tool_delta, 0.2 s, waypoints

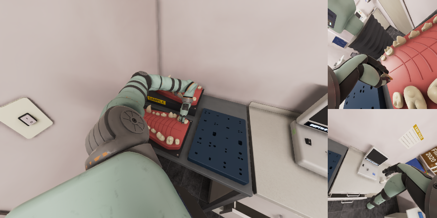R 462 -17 -2, 0 100 0, 85 0 52, 81, tips 13 -10 103, 18 89 104, 3 90 105. L 111 536 461, 1 100 0, 24 0 97, 7, tips 13 -28 104, 20 -46 106, 5 -49 105. Base. Head 58 44. Camera 608, 0 69 72, 100 0 0

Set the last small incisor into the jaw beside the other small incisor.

R500500500500500500500 L593506498500501552493t501491498i500504499m500503498 B500500500
